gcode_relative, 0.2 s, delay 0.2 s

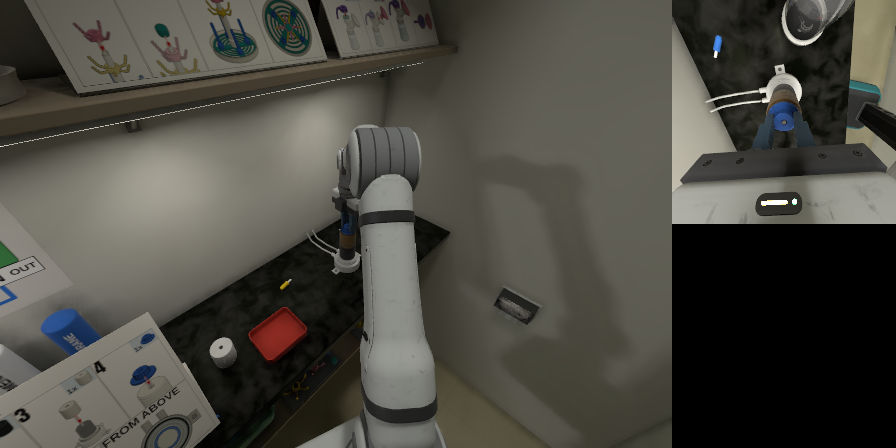R 632 -196 175, 0 1 -100, -96 -28 0, 26. Base. Camera 3 116 726, 73 -31 -61, -39 -92 0

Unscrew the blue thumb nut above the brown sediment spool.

G91 G1 X0.0 Y0.0 Z0.0 A0.0 B0.2 C12.1 S36.2
